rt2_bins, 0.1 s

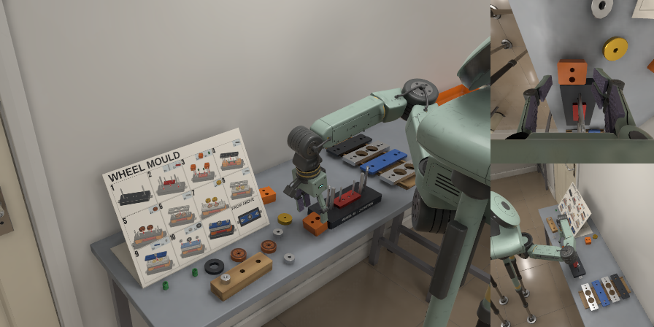R 548 80 73, 2 -23 -97, 100 3 1, 70. Base. Camera -231 863 865, 71 -50 -50, -57 -82 0

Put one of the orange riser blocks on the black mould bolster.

0 129 128 124 128 128 128 106 128 128 128
